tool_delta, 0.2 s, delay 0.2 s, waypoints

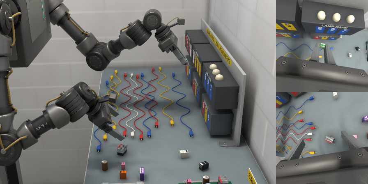R -86 681 1236, 57 74 36, 20 31 -93, 110. L 174 529 1494, 59 80 -8, -13 0 -99, 14. Base. Camera 813, -1 41 91, 100 2 0

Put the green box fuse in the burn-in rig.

R500501500501500500500 L535456503500499500496
